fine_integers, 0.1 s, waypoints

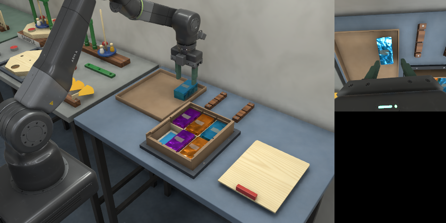R 666 -86 90, 0 2 -100, 2 -100 -2, 60. Base. Camera -235 -764 768, 61 53 -59, 63 -77 -4
66605,-8607,9008,-31218,-359,33,5954,0,0,0

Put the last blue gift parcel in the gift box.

67996,-7449,8636,-31312,-451,-29,5954,7,-11,1
